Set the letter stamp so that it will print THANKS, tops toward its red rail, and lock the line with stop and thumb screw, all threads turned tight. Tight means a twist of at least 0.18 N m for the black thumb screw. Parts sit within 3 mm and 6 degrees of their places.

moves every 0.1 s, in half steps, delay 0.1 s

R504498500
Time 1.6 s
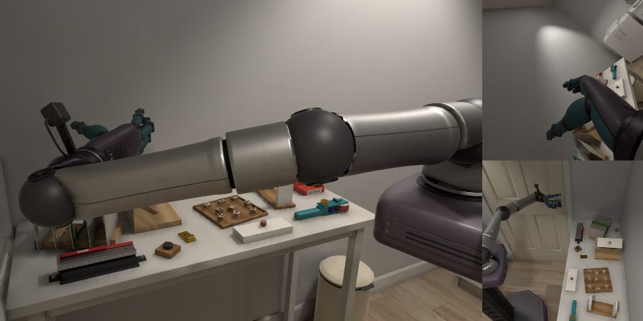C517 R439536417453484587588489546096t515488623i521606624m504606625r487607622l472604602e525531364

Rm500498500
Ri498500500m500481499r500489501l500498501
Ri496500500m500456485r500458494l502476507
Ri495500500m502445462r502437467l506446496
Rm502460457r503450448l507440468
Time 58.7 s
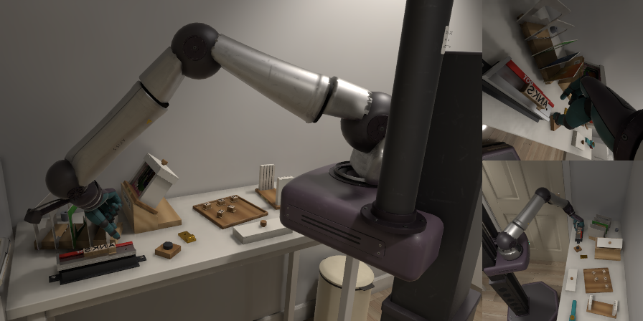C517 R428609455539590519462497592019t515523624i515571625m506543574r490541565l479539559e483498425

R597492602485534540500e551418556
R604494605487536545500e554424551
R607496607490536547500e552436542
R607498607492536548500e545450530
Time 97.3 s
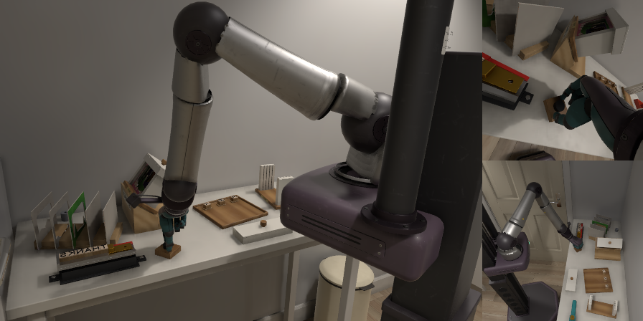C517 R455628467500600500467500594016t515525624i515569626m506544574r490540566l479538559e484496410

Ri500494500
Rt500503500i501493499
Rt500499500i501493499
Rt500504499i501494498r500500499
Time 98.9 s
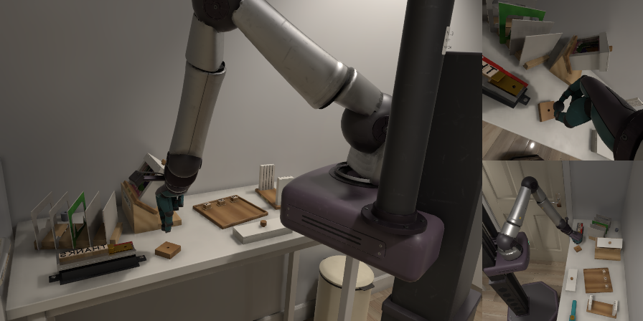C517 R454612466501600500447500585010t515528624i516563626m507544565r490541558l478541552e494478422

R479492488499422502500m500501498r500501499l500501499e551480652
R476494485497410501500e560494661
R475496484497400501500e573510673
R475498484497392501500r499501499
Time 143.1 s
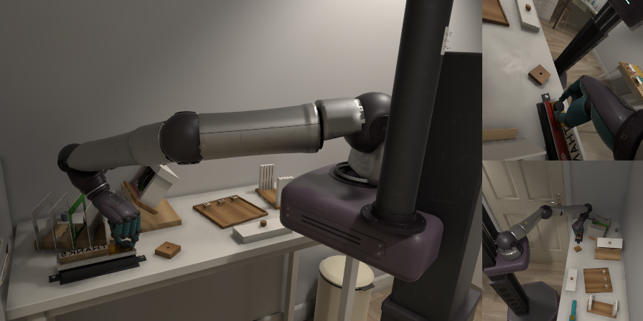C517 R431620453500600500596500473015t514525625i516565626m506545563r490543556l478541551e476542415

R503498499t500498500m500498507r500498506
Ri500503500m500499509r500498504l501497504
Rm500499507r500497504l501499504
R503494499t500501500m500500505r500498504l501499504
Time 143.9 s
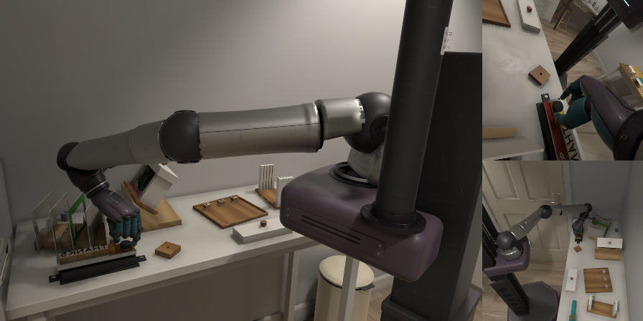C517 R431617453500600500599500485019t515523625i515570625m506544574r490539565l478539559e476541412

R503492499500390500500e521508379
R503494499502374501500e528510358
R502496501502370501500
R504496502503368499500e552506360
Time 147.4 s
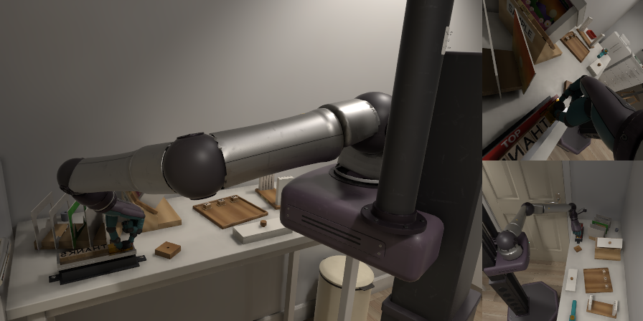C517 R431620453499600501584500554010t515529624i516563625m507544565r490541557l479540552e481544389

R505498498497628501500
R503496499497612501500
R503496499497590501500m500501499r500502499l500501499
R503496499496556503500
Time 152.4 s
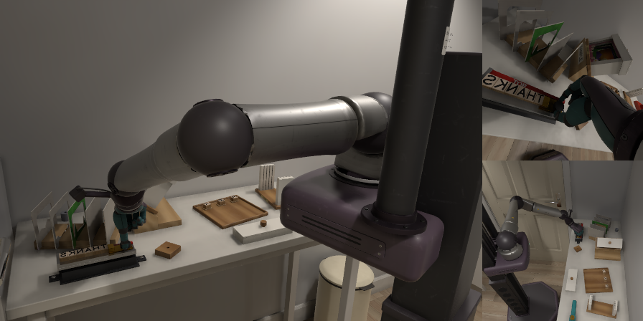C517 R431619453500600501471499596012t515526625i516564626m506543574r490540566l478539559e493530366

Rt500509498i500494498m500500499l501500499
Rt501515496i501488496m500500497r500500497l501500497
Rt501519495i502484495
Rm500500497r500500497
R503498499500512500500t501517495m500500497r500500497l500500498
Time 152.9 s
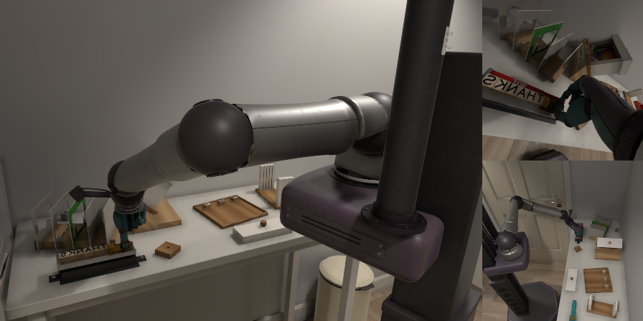C517 R431619453499600500472499596009t515529624i515563625m506544571r490540562l479540557e493530366

R503500499500534500500m500500497l500500498
R503500499500566500500m500500497r500500497l500501498
R504500500497596501500m500500497r500500497l501501498
R504500500500618500500e466560561
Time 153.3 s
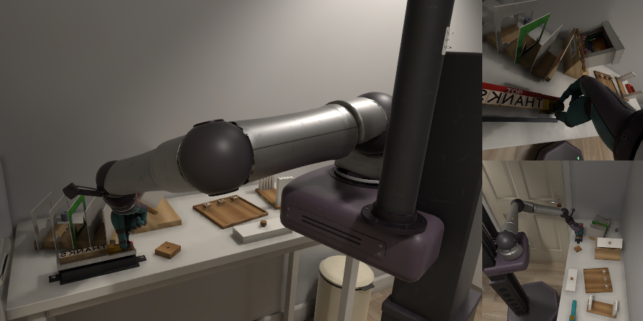C517 R431619453499600499516501599009t513530624i515564625m506544567r490540559l479541554e492539367

R504500500500628500500t503516495i502484495m500500497r500501498l500501498
R504500500500632500500e441522618
R505498498498632499500t504516495m500500497r499501498l500501498
R505500498498632499500
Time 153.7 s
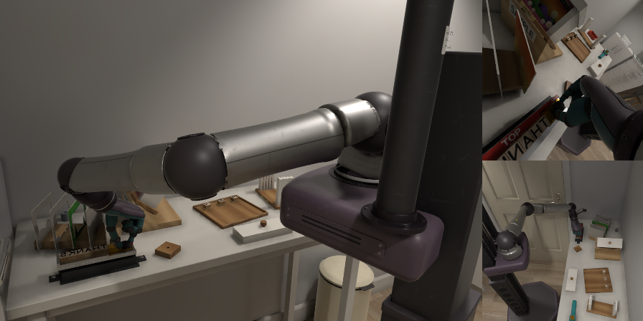C517 R431619453499600501583500555009t514529624i515564625m506544564r490541557l479542552e483544385

R505498498497632501500m500501498r500501499l500500499e458496655
R504498497497622501500
R504498497497602501500
R502498496497574501500t505518495r499502499
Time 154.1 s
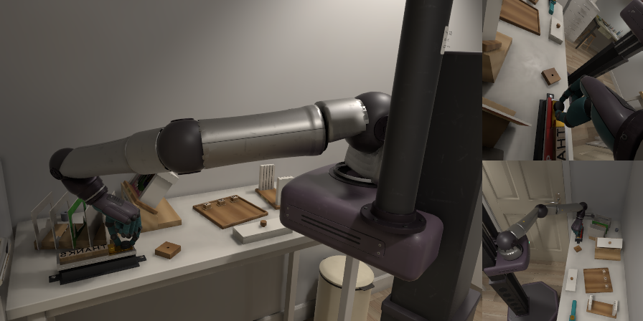C517 R431620453500600502600500493010t512529624i515562625m506545562r490542556l478542551e477543410

R502498496496540503500
hold
Rt508518495i502486495
hold
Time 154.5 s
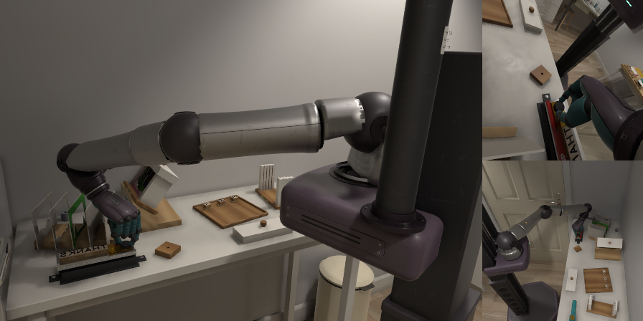C517 R431619453500600500597500476010t511529624i516562625m506545562r490543556l478542551e476542414

hold
Rt505510498i501492498
Rt500501500i500499500
Rt500498500i500502500
Rt500496500i499504500
R503498499500500500500t501494500i500506500m500499502r500499502l500499501
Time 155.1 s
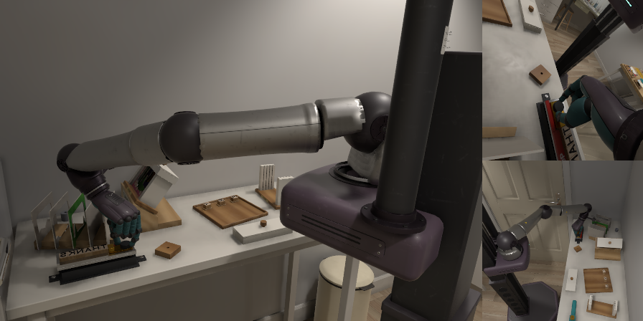C517 R431619452500600500597500476014t511526624i516565625m506545562r490543556l478542551e476542414

Rt503495500i500506500m500499506r500498504l500499504
Rt504497500i500504500r501497505l500499503
Rm500500506r500499506l501499505
R502496501m500500506r500500504
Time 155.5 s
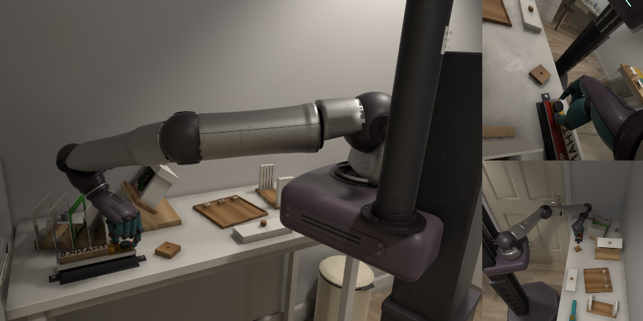C517 R431619453500600500597500475020t514522624i516571625m506544569r490540561l478540555e476542415

R502488501m500500505r500500504l500500503
R500480500m500500502l500500502
R500474500499500497500m500500502r500500502
R504480497497500489500
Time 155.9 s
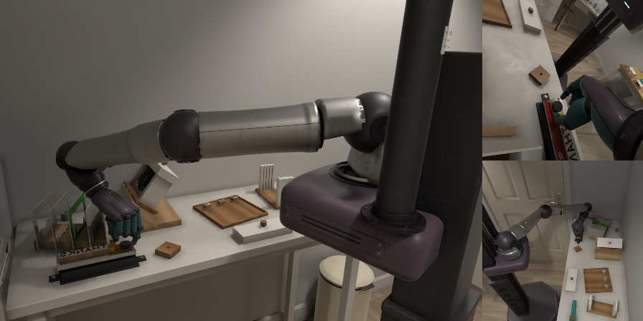C517 R431616453501600500597499475020t515522624i515571625m506543574r490540565l478540558e476541415

R504488497495500484500r500500501l501500501e502504570
R502492501e502498574
R498490504e501494551
Rl500499500e501498523
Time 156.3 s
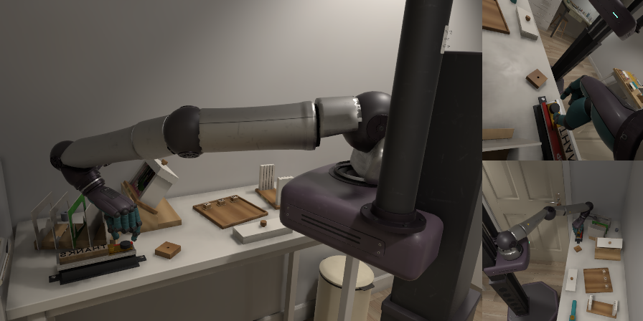C517 R430615453508600498597492476020t515522624i515571625m506543574r490540566l479540559e477540425

R503498499
R503498499500500500500
hold
hold
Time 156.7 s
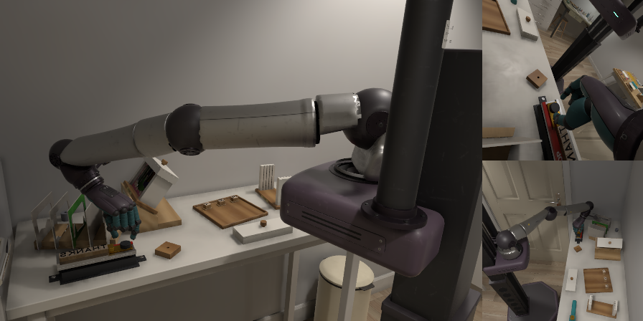C517 R430615453508600498597492476020t515522624i515571625m506543574r490540566l479539559e477541426

hold
hold
hold
R507500499
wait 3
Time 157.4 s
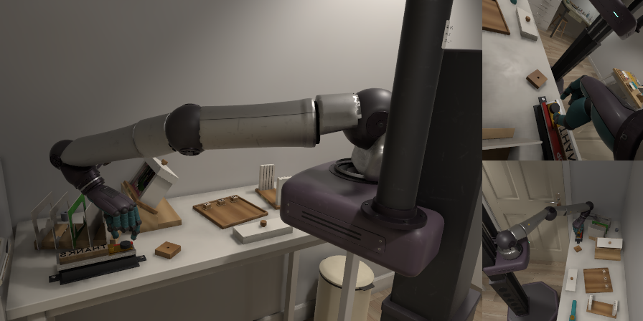C517 R431615453508600498597492475020t515522624i515571625m506543574r490540566l479539559e477540425

hold
Rt500497501i500505501m500500503
Rt500488502i500515502m499502518
Rt500476501i503523501m498521540
Rt500472498i506524499m499553545
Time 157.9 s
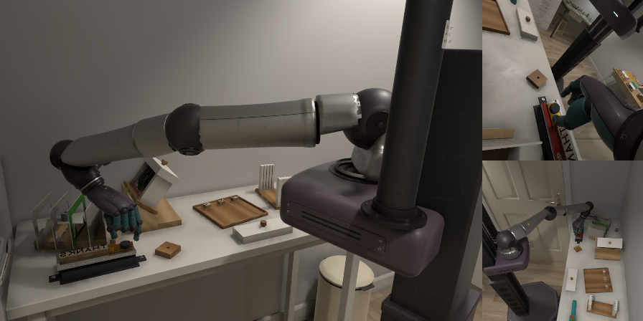C517 R431615453508600498597492476042t515510626i516586627m505546596r490540566l479539559e477540425

Rt500478497i505517498m499553530
Ri505511497m502540509
Ri503505499m502519500
hold
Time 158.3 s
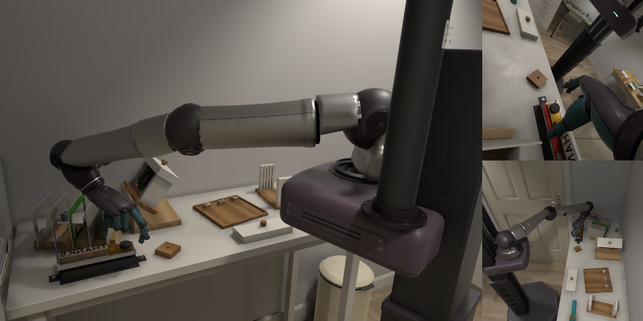C517 R431615453508600498597492476096t515488623i523605624m506603626r490540566l479539559e477540425

Rt500504501i501495501m500495500
R504498500500490500500t500516501i500485501m500488500
R504498500500478500500i500486501m500488500
R503498499500454500500t500512500i500489500m500488500
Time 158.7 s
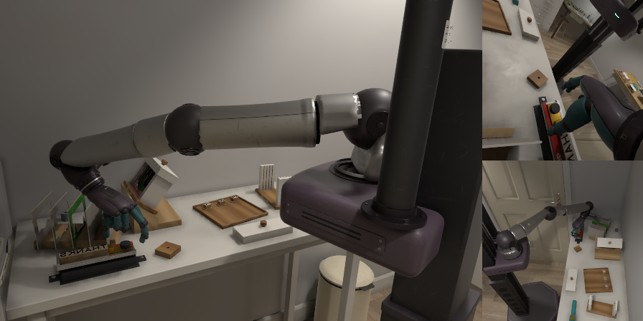C517 R431615453508600499598492484074t515503624i523591626m506594625r490540566l479539559e477540424

R504498497500430500500t500512500i500489500m500488500
R505496496502410501500t500514500i500489500m500488500
R505496496502398501500t500513500i500489500m500488500
R504494497503390499500t500510500i500488500m500488500e528480342
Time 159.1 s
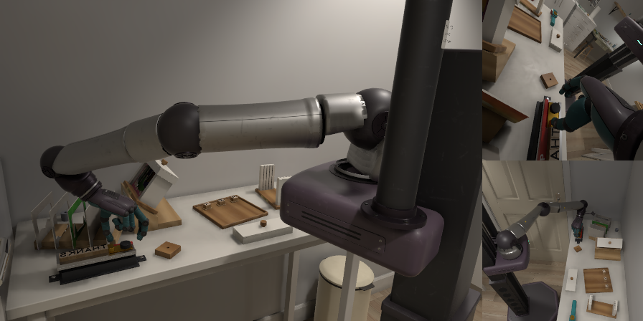C517 R431615453507600502595493531048t515516624i523579626m506580626r490540566l479539559e477536404

R504496500503388499500t501500500i500499500m500499500
R504496500503388499500t501506499i500496499m500497499r500500498l500501499
R504496500503388499500t500503500i500497500m500496500r500499500l500500501
R505496498502388501500m500495500r500500501l500500501
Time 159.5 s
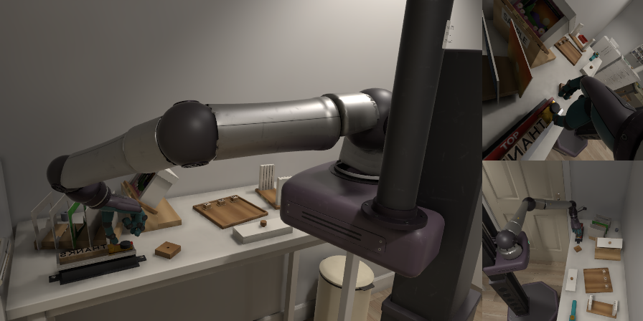C517 R431615453504600507552492585036t515522624i523572625m506573625r490540565l478539559e485531378

R505496498502388501500t500501500i500499500m500499500r500500501
R505496498502388501500t500509498i500495499m500496499r500501498l501501498
R504498500502388501500t500502500i500498500m500498500r500500499l501500500
R506500501502388501500t500506499i500496499m500496499r500500499l500500499
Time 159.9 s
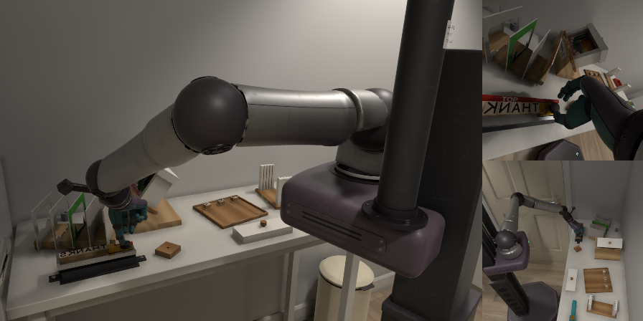C517 R431615453499600508484492598026t515527623i523568625m506569625r490540565l479539559e491518369

R508500502502392501500t500496501i500502500m500501500r500500501l500500501
R506498501502402501500
R501496498501416503500m500502501
R498498495500440504500
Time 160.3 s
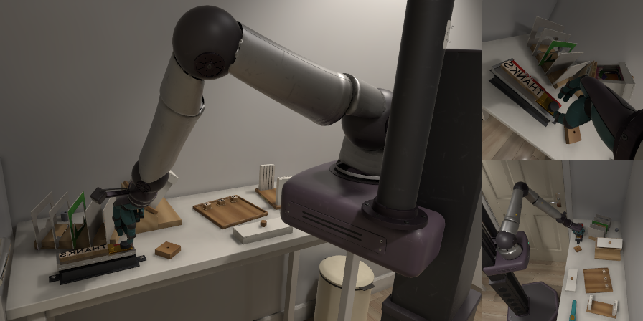C517 R432615453495600507429492570030t515524624i523570625m506570625r490540566l479539560e488495391

R498504495498462504500
R500512496
R503520499499494502500
R502520501
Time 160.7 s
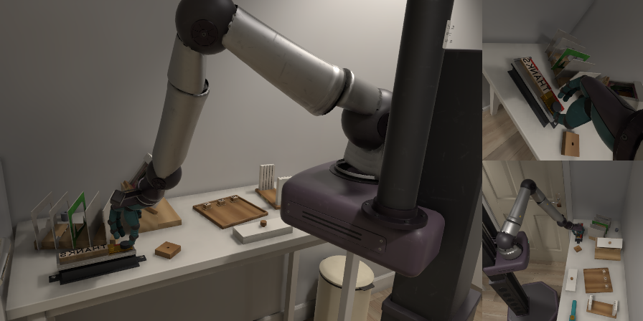C517 R431617452493600505418491557031t515524624i523570625m506570625r490540566l479539560e486492401

R504516502
hold
hold
hold
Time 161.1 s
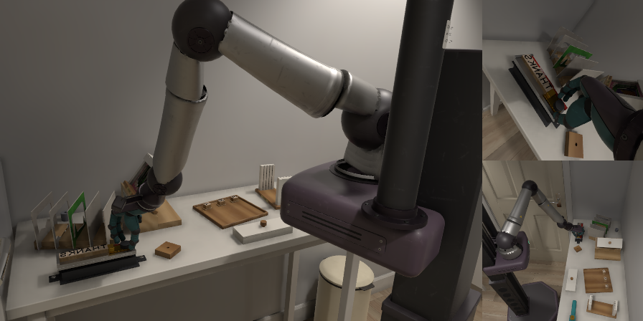C517 R431620453492600505419491557031t515524624i523570625m506570625r490540566l479539560e485494402

hold
hold
R502500501
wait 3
Rt500505500i500497500m500495500
Ri500496500
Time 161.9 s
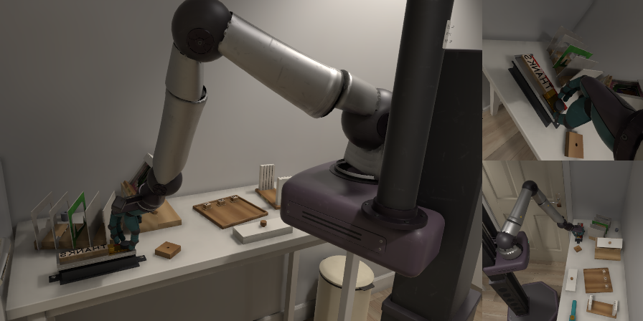C517 R431620453492600505419491557027t515526624i523568625m506568626r490540566l479539560e485495402

Rt500505500m500495500
Rt500504500i500496500m500495500
Rt500499500i500496500m500495500
Rm500499500
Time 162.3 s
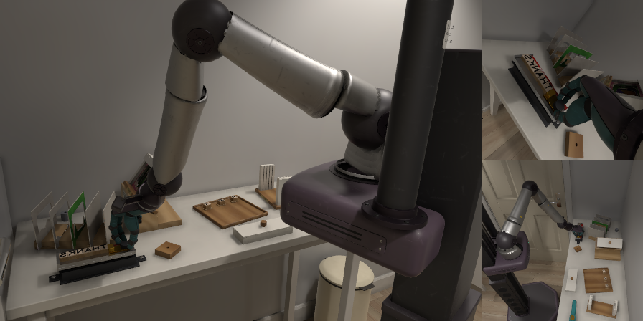C517 R431620453492600505419491557021t515527625i524564625m506563626r490540566l479539560e485495402

Rt500506499i500499500m500497499
R503498499t501518495i499494498m500492496r500500498l500500498
Rt502527490i498489496m499487494r500500497
Rt502523492i498490497m500489495l501500497
Ri499490497m500489495r500500497
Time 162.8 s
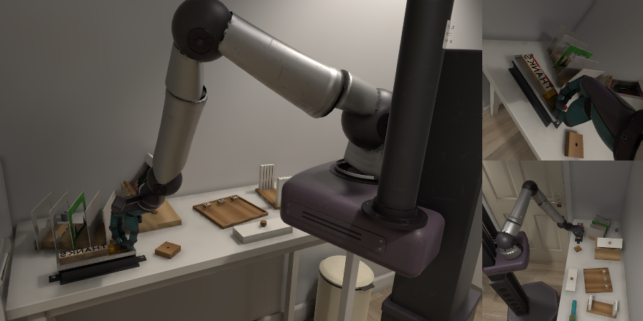C517 R431620453493600505419491558018t516530624i523564625m506563625r490540563l479539557e485495402

R502498501500502500500t502525490i499489496m500487494r500500497l501501498
R502498501500504500500t502528489i498487496m499486494r500500497l500500498
R502498501500508500500r500500497l500500498
R503498499500512500500l500500498
R503498499500516500500t501522493i499491497m500490496r500501497l500501498
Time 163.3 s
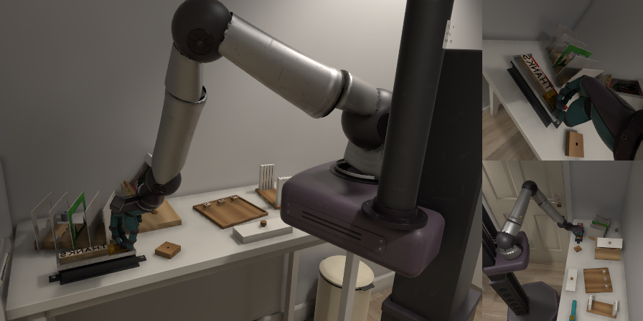C517 R431620453493600505421491561017t515530624i524563625m506562625r490540559l479540554e485495399

R503498499502518501500t502519493i499492497l500501498
R503498499502520501500l500501498
R503498499502520501500t504521493m500489495r499501499
R502498501499520502500t505524492i498490497m499488495l500501499
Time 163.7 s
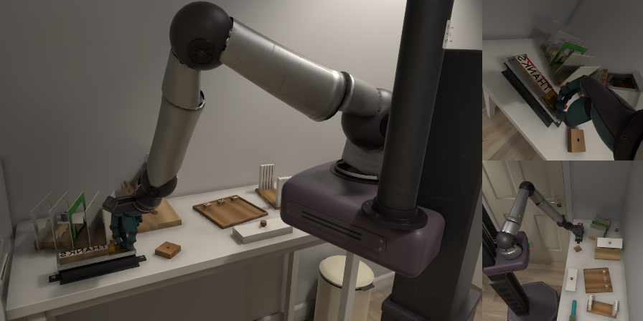C517 R431620453494600506428491569017t513530624i524563625m506563626r490541557l478541552e486499391

R502498501499520502500t506526490i498489496m499486493r500501499
R502498501500520500500t507528489m499485493r500501499
R503498499500520500500r500501499
R503498499500520500500t509528489
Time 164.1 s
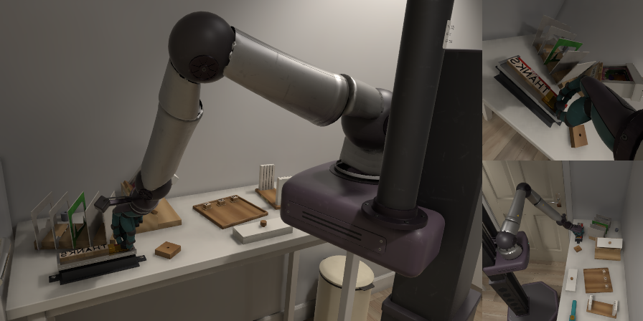C517 R431620453494600507437491577016t511531624i524562624m506563625r490542556l478542551e487504384

R503496499500520500500
R504496502500520500500
R504496502502520501500
R504498502502520501500t511528489
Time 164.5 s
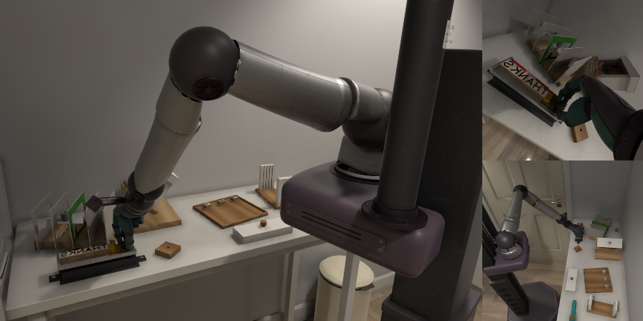C517 R431620453495600507447491584016t511531624i524561624m507563625r490543556l478542551e489509377

R502498501500520500500
R502498501500520500500t513528489
R502496501500520500500
R502496501500520500500
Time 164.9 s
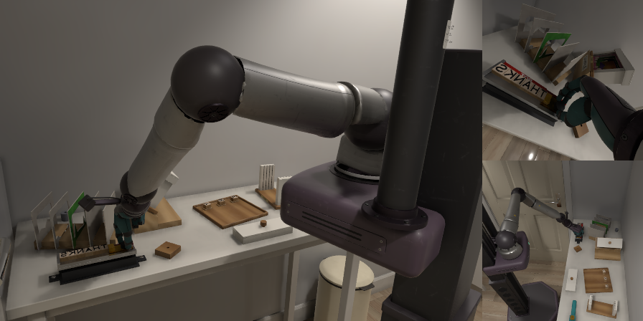C517 R431620453496600508457491590016t511531624i524561624m506563625r490543556l478542551e490515371

R502498501500520500500
R502498501500520500500t514528488i497490496
R504496502502520501500
R504496500501520503500
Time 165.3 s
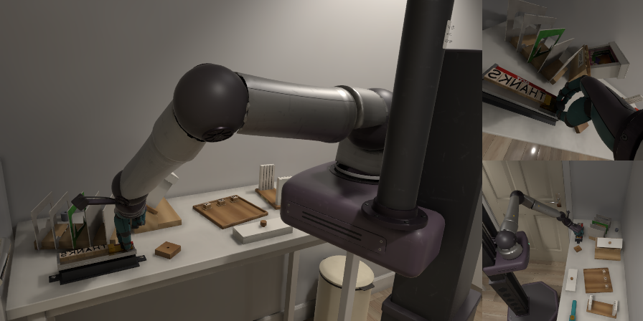C517 R431620453497600508468491594016t511531624i524561624m506563625r490543556l478542551e491521368

R504496500501522503500t515528488m499484492
R502496501500522500500
R502496501500520500500
R504496502500520500500t516528488i497489496
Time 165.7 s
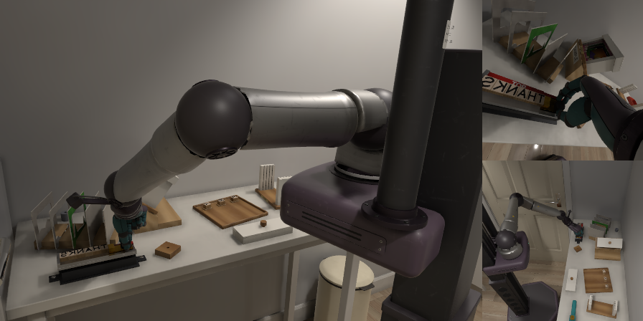C517 R431620453498600509480491598016t511531623i524561624m506563625r490543556l478542551e492525366

R504496502500520500500
R504496502500520500500t517529488
R504496502500520500500
R504496502500518500500
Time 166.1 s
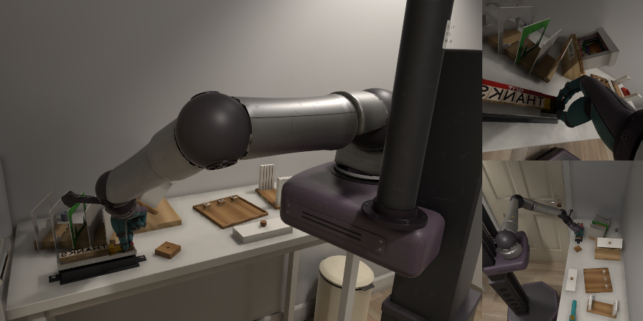C517 R431620453499600509491491599016t511531624i524561624m506563625r490543556l478542551e492528366

R504496502500514500500t518529487
hold
hold
hold
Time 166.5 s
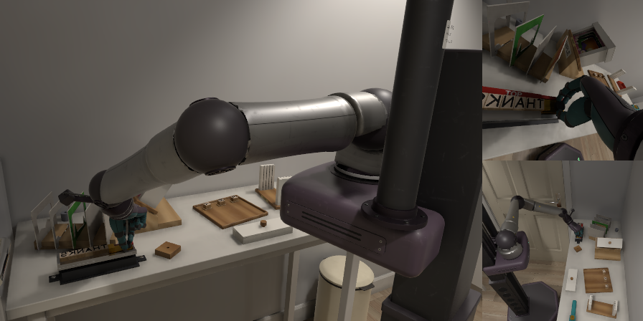C517 R431620453500600509497491600016t511531623i524561624m506563625r490543556l478542551e492530367

Rt511517495i498494498m499491496
Rt501502500i500499500m500499500
Rt500498500i500502500m500502500
R504498500t500497500i500504500m500504500
Rt501494500i500507500m500507500r500499502l500499501
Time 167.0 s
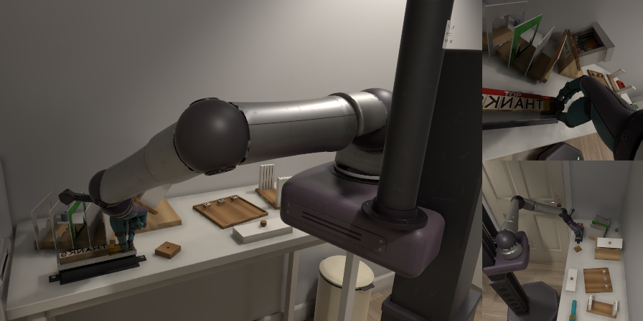C517 R431620453500600509498491600022t511528624i524564624m506565625r490543556l478542551e492530367

Rt503494500i500508501m500505500r500499504l501498503
Rt503496500i500504501l501497504
Rr500499506l501499505
Rt501500500
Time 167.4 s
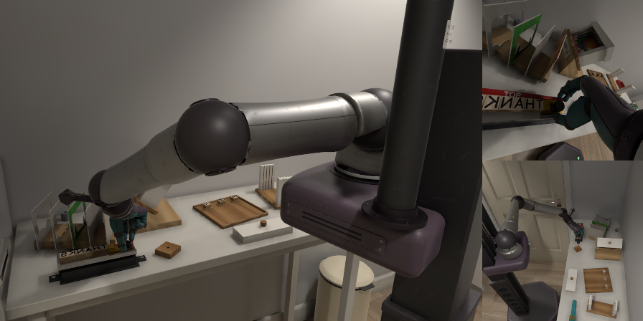C517 R431620453500600509499491600032t514523624i524570625m506570625r490541561l479539555e492530367

Ri499500500r500500503l500499503
Rr500500502l500500502
Rt501501500r500500502l500500502
hold
Rr500499501
R502494501t500499500i500501500m500501500
R502486501
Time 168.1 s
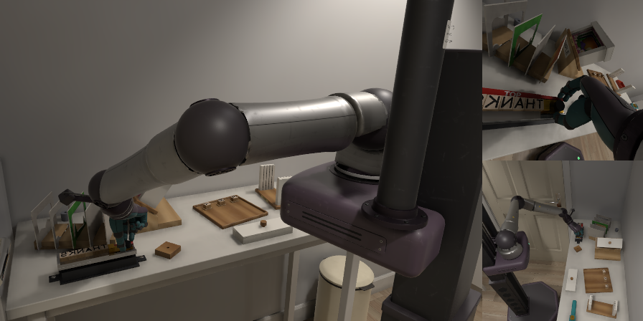C517 R431620453500600509499491600032t515523624i523570625m506571625r490540566l479539559e492530367

R504474500
R505458498499500502500
R514446496498500508500
R529436493498498517500
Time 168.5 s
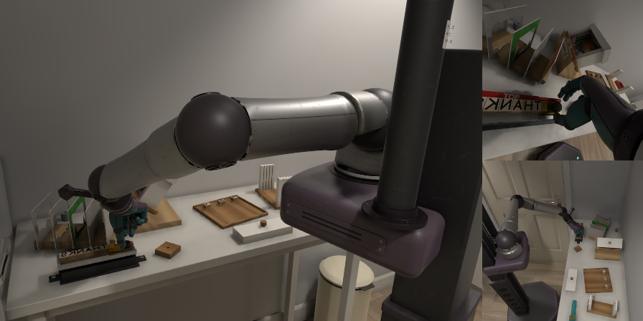C517 R431615453499600509499491600034t515522624i523571625m506571626r490540566l479539559e493524366

R551428487494498531500
R573418479492496544500
R589414476491498554500
R593416476491498554500
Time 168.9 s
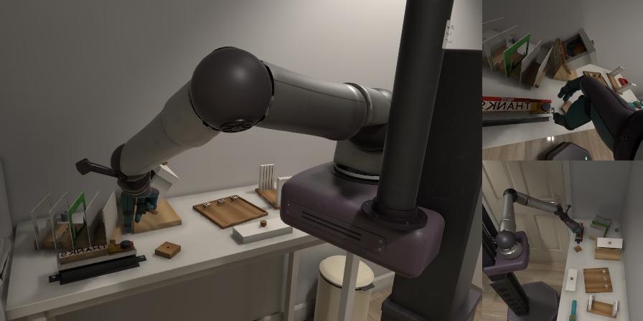C517 R441599449473596503498496600034t515522624i523571625m506571626r490540566l479539559e503503361

R582426479493500546500
R561446486495500534500
R534468492497500521500
R515484497499500511500
